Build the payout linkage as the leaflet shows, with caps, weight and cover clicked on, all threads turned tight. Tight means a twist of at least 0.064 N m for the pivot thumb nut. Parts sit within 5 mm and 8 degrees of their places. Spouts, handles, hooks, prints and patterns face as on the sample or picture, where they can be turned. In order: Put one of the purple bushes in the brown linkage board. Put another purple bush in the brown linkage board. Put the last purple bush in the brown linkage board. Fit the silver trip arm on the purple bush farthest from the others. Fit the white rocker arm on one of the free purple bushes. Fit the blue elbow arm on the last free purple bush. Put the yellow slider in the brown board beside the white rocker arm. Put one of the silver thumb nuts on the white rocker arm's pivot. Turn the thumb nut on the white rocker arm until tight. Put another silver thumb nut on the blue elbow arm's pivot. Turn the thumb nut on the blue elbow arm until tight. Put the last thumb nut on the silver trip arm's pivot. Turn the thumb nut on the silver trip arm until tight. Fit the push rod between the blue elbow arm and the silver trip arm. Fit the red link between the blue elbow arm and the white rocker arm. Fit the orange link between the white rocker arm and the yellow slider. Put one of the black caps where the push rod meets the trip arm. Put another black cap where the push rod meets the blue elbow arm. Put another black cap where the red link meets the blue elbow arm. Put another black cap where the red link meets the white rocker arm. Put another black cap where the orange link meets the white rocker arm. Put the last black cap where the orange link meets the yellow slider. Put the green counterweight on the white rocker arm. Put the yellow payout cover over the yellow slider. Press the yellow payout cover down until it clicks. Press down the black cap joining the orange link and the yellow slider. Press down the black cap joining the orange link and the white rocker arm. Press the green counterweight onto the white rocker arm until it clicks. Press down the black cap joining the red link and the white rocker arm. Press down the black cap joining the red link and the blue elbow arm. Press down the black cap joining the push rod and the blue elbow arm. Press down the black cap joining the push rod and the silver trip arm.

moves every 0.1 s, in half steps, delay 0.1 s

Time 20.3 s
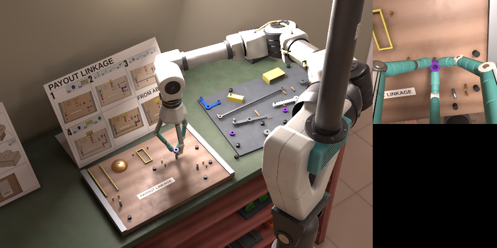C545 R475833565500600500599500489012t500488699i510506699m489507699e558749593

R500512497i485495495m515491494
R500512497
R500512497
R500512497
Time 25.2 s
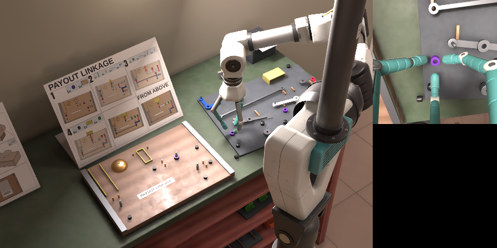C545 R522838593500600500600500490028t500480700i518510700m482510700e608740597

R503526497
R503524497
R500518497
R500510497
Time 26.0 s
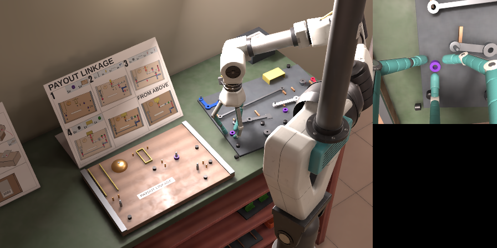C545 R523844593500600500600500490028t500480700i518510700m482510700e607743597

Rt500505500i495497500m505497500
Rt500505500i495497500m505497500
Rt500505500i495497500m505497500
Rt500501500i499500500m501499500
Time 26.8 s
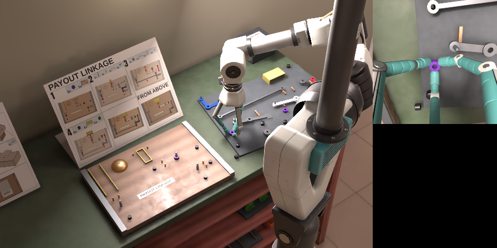C545 R523844593500600500600500490012t500487699i511506699m489507700e607743597

Rm515492494
hold
hold
R500478497
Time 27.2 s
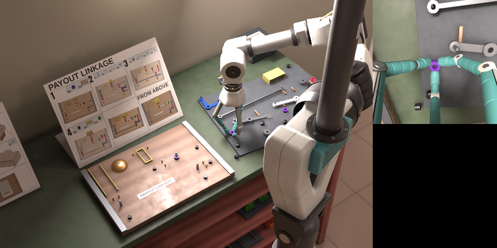C545 R523844593500600500600500490012t500488699i511506699m489507700e607743597

R498456496
R493424487500494500500
R482404472500486500500
R459404442500478500500
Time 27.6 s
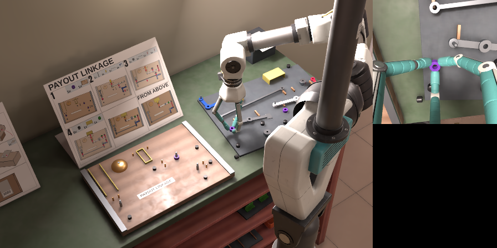C545 R522838593500600500600500491012t500488699i511506699m489507700e607741597

R435418408500472500500t500509497i485494494m515490493
R413446379500466500500e401506514
R403470367500464500500
R403492364501462499500
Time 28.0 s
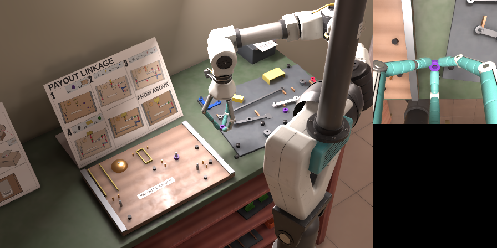C545 R511824578500600500600500508012t500488699i510506699m488506700e599739599

R409504370500462500500
R422518388500464500500
R437530407499466501500
R459540436499470501500i487493495m516492494
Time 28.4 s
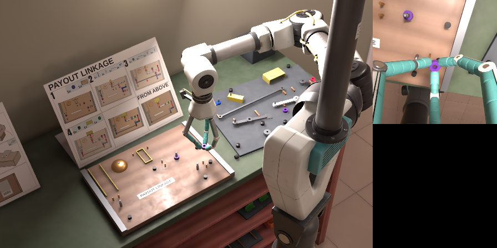C545 R497825558500600500596499529012t500488699i510506699m488506700e577744598

R476540461500476500500
R492528482500484500500
R497514492
hold
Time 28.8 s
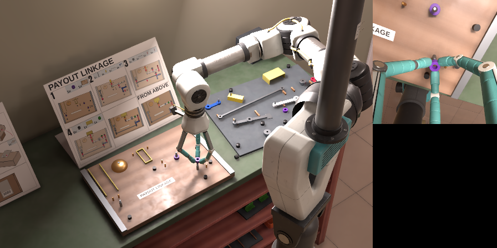C545 R493831552501600500591499541012t500488699i510505699m489507700e568748596

Ri486494495
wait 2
R500498500
R499500499
R499504499
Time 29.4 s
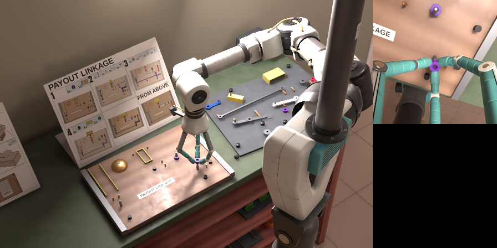C545 R492832552500600500591500542012t500488699i510506699m489507700e568748596

R500508497
R500512497
R500512497i485495495m515491493
R500514497
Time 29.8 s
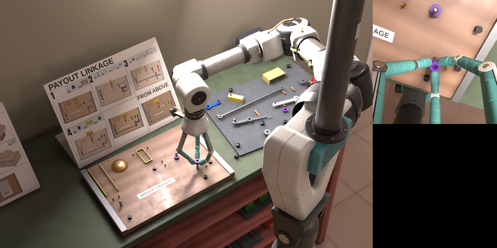C545 R492833552500600500591500542012t500488699i510506699m489507700e568749596

R500514497
R500514497
R500512497
R500512497
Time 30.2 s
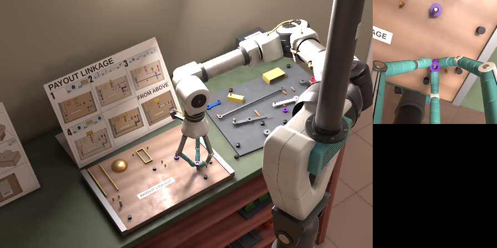C545 R492836552500600500591500542012t500488699i510506699m488506699e568750595

R500512497
R500514497
R500514497
R500514497
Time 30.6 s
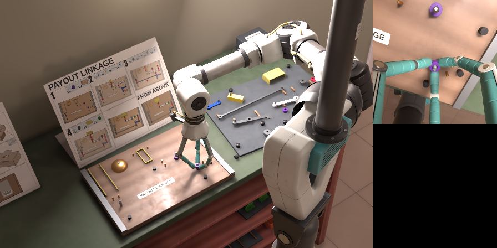C545 R492838552500600500591500542012t500488699i510507699m488506699e568751595

R500512497i487493495m517492494
R500508497
hold
hold
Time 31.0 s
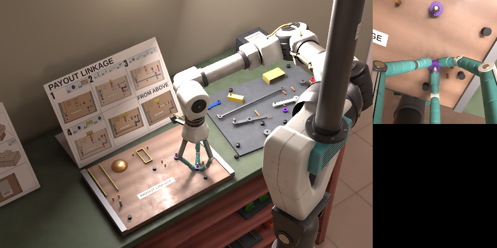C545 R492840552500600500591500542012t500488699i510506699m488507699e568752595

hold
Rt500507498i489495496m513493495
Rt500503499i496498498m505497498
Rt500499500i501500500m499500500
Rt500499500i501500500m499501500
Rt500498500i501501500m499501500
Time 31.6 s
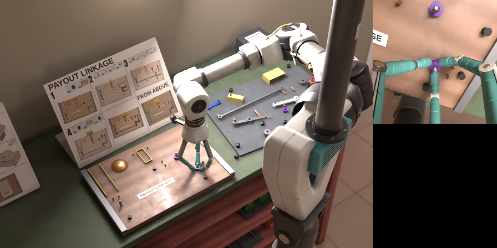C545 R492841552500600500591500542014t500487699i511507699m487507700e568752595

Rt500498500i502501500m499501500
Rt500496500i503502500m497502500
Rt500497500i503502500
Rt500498500i503502500
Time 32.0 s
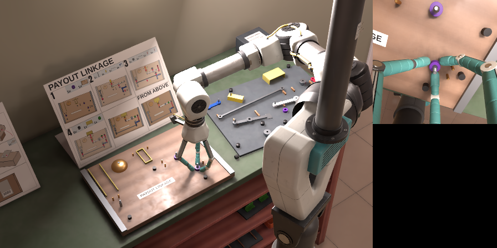C545 R492841552500600500591500542018t500485699i513508699m486508700e568752595

hold
R501496496t500499501
R500480497
R501456499t500499500
R513428510500504500500
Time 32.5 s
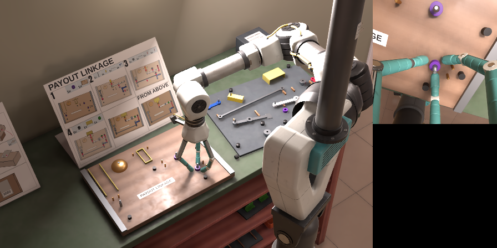C545 R492840552500600500591500542025t500481700i516510700m483510700e568752595

R532412525500508500500t500498500i501500500m499500500e547450523
R564418552500512500500
R591436575500516500500t500499500
R613462593500520500500
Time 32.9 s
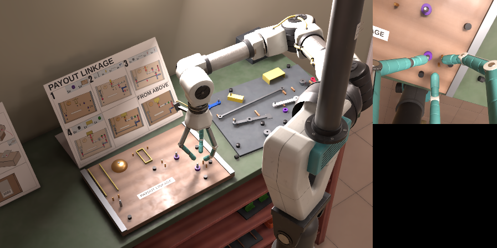C545 R496828556500600500592500538027t500480700i517510700m483510700e574745598

R623480603500522500500
R626492605501524499500
R626496605501524499500
R625498604501526499500
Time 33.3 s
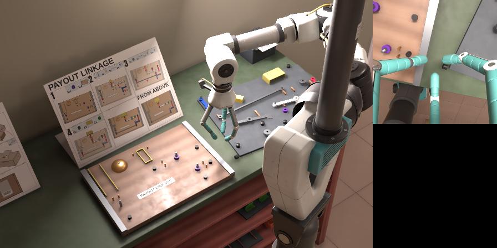C545 R513823570499600500596501529028t500479699i517510700m482510700e599739599

R625498604500526500500
R625496604500528500500
R626498605501528499500
R626498605501526499500
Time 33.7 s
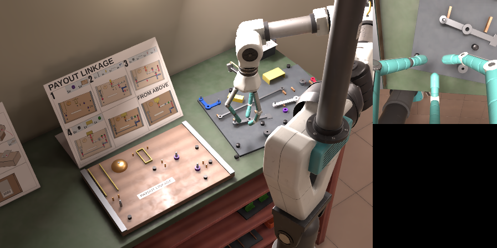C545 R536823590499600500599501513028t500479699i517510700m482510700e623732593

R626504605501526499500
R620512600500526500500
R612524592500524500500
R593536577500522500500
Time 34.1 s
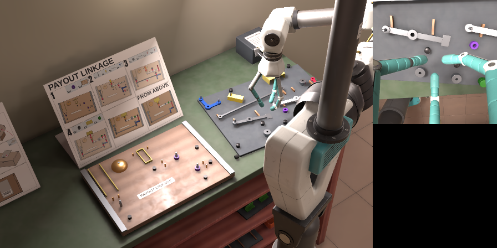C545 R557824608500600500600500497028t500479699i517510700m482510700e639726585

R571548559501520499500
R545550537501518499500
R526546519503514500500
R510530507
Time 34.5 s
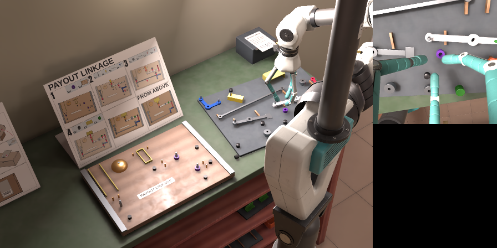C545 R570832619500600499599500485028t500479699i517510700m482510700e643724582

hold
R500504497500502500500
hold
hold
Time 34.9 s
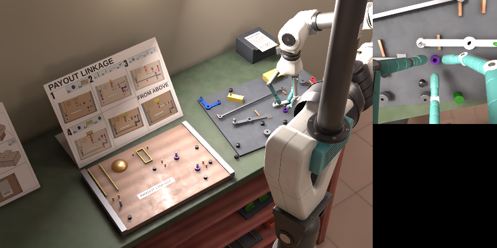C545 R571836621500600500598500482028t500479699i517510700m482510700e643724582

hold
hold
hold
R498496496
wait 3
R500510497
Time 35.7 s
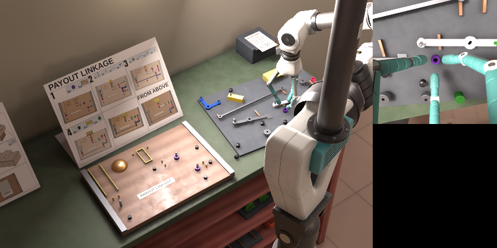C545 R571836620500600500598500481028t500479699i517510700m482510700e643725582

R500524497
R501534496
R501534496
R500526497
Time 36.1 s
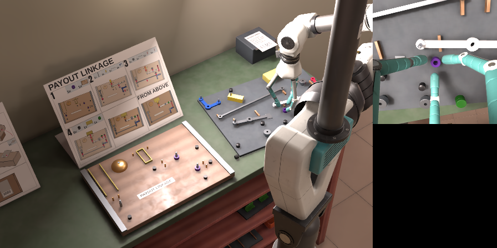C545 R571840620500600500598500481028t500479699i517510700m482510700e642726583

R500518497
R500510497
hold
hold
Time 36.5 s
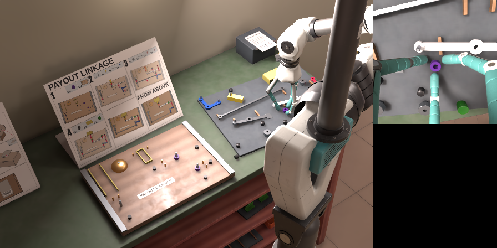C545 R571843620500600500598500481028t500479699i517510700m482510700e640727584

Rt500503500i497499500m503498500
Rt500505500i495497500m505497500
Rt500505500m505497500
Rt500505500i496497500m505497500
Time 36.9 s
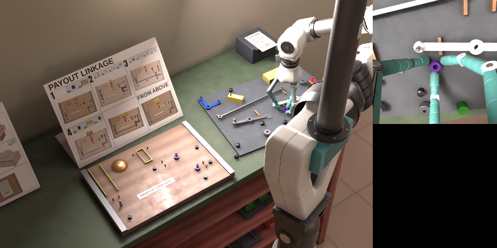C545 R571843620500600500598500481019t500484699i514508700m486508700e640727584

Rt500505500i495497500m505497500
Rt500505500i499500500m501500500
Rt500503498i494497497m506497497
Rt500506497i489494495m512493495
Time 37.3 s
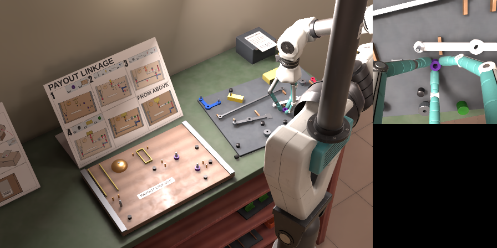C545 R571843620500600500598500481014t500487700i512507700m488507701e640727584

Rt500510496i485491493m516490493
Rm515492494
Ri486492495
Rm515494495
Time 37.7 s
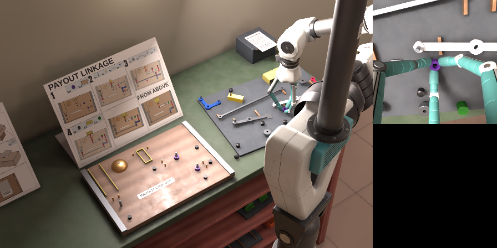C545 R571843620500600500598500481012t500488699i511506699m489505699e640727584

hold
hold
R498476496
R497454494
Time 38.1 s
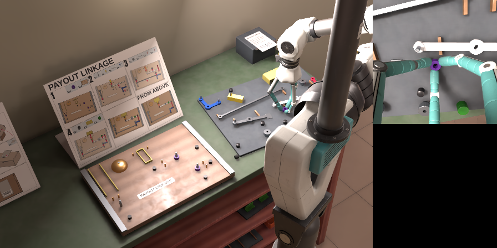C545 R571843620500600500598500481012t500488699i512507699m490506700e640727584

R488424489t500509497i485491494m515494494
R474408475
R442408454
R412420430500502500500
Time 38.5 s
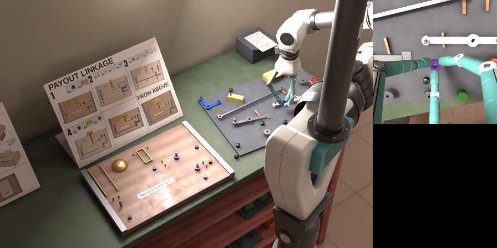C545 R569832618500600500598500481012t500488699i512506699m490506699e643724582

R384444413
R373466402e430530544
R368484398500502500500e412532549
R367492396
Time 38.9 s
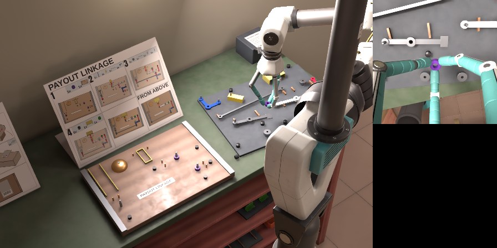C545 R551823605500600500598500480012t500488699i512506699m490506699e637727586

R367496396500502500500
R367498396
R367498396500502500500
R367498396500504500500e358538531
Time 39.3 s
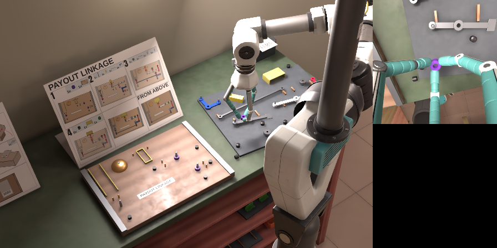C545 R529823588500600500598500479012t500488699i512506699m490506699e618733595

R367496396e352534523
R367496396e348532513
R367498396499502501500e347532501
R367498396
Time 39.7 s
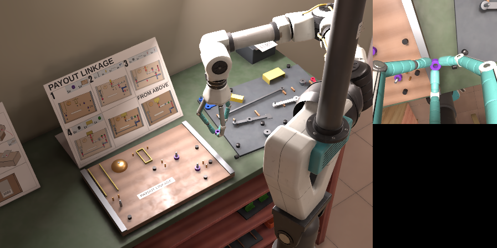C545 R507823572500600500597500478012t500488699i512506699m490506699e593740599

R368498398500504503500
R370498396
R368496395
R368496395500502500500i484493494
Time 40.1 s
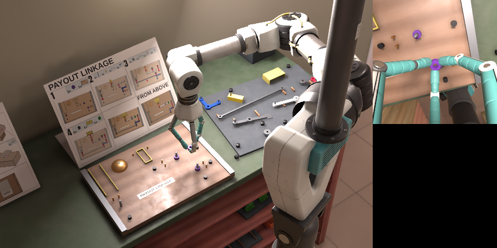C545 R485823555500600500597500476012t500488699i512506699m490506699e566745597

R367496396
R367498396500502500500
R368498398501502501500
R368498398501504501500
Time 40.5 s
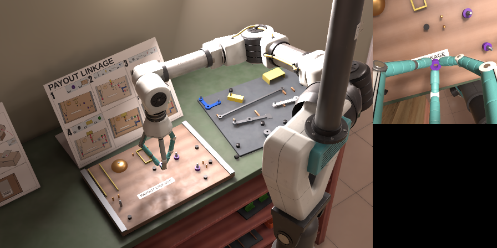C545 R462823539501600500597499475012t500488699i512507699m490506699e541747587

R376502402
R384510407
R403522422
R422532437500502503500
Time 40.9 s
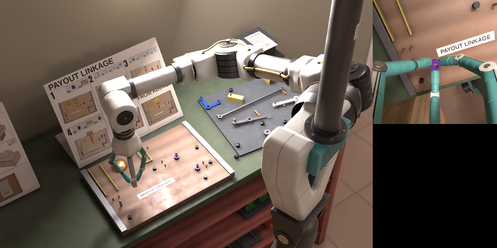C545 R442824523501600500596499474012t500488699i512507699m490506699e519748571

R451538459
R471538475
R488526489
hold
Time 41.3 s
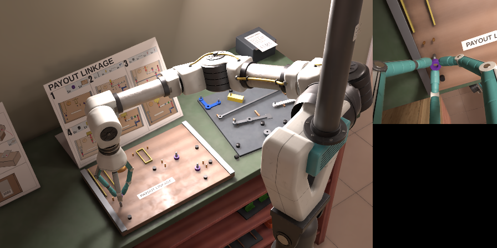C545 R433830516500600500596500473012t500488699i512507699m490506699e511750560

hold
hold
hold
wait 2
R501500499
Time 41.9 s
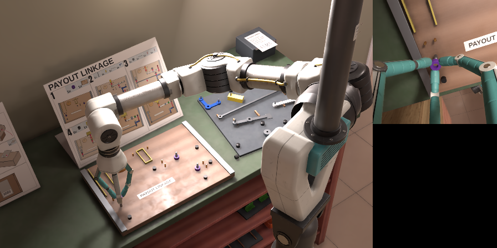C545 R433831516500600500596500473012t500488699i512507699m490506699e511751559

hold
hold
R501500499t501508498i485491494m515495495
R501504499
R501508499
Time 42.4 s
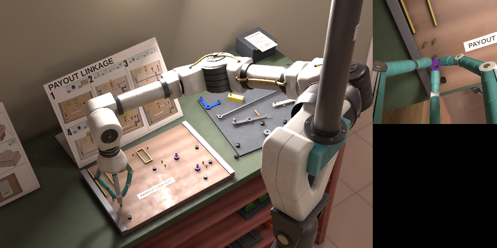C545 R433832516500600500596500473012t500488699i512506699m490506700e511751559

R500510497
R500512497
R500512497
R500514497
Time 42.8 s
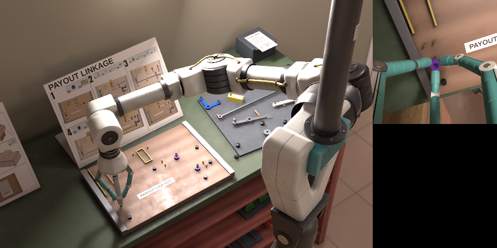C545 R433833517500600500596500473012t500488699i512506699m490506700e511752559

R500512497
R500514497t501508497i484493493m514494494
R500512497
R501514499
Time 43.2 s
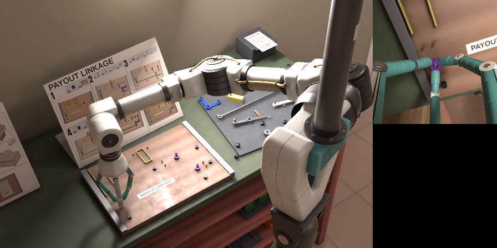C545 R433836517500600500596500473012t500488699i512506699m490506700e511753559

R500512497
R501514499
R500514497
R500514497
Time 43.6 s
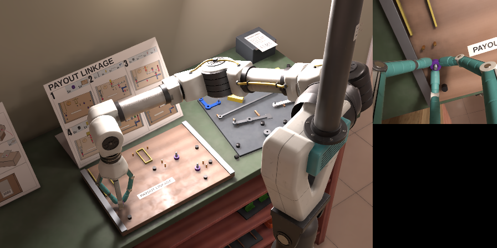C545 R433839517500600500596500473012t500488699i511507699m490506699e511754558

R500512497
R500508497
hold
hold
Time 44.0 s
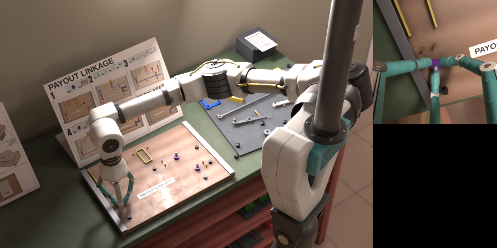C545 R433841517500600500596500473012t500488699i511507699m490506699e511755557

Rt501506498i488493495m511495496
Rt500502500i495497499m504498499
Rt500499500i500501500m499500500
Rt500499500i501501500m499501500
Rt500499500i501501500m499501500
Rt500498500i502501500m498501500
Rt500496500i503502500m496502500
Rt500497500i503502500m496503500
Ri503502500
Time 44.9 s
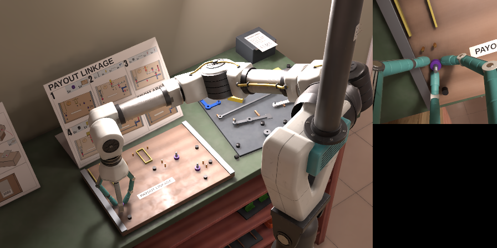C545 R433841517500600500596500473020t500483699i515509699m486508699e511755557

hold
R501496499
R501478499
R503454500i499499500
R517426511500506500500t500499500m499500500
